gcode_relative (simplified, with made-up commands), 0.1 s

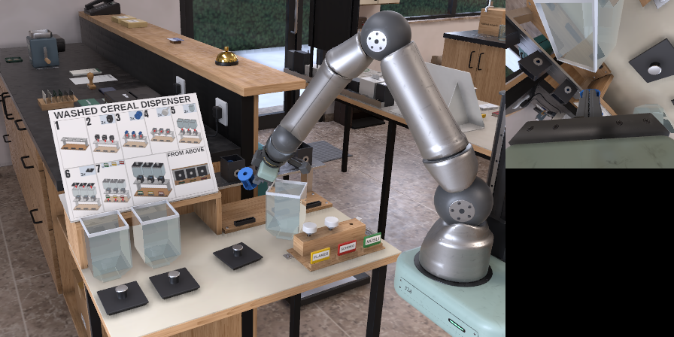R 249 -525 203, 1 -66 -75, 58 62 -53, 1. Base. Camera 922 714 809, -43 -82 -38, -88 47 0

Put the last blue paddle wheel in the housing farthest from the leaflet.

G91 G1 X-7.8 Y-4.3 Z4.7 A0.0 B2.6 C3.0 S0.0
